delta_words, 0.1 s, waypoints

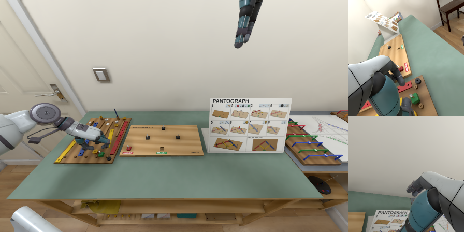R 208 42 433, 0 100 0, 45 0 89, 119, tips 21 -14 152, 30 130 154, 6 130 155. L -387 507 357, 0 100 2, -99 1 -15, 19, tips 24 -31 133, 26 -86 135, 9 -55 93. Base. Camera 569, 0 63 77, 100 0 0

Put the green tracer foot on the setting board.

R away 1 tipaway 0t500500500 L left 3 down 6 tipnear 1 cw 1 tipleft 1 open 1t500500500i500501500m500500500 B500500500
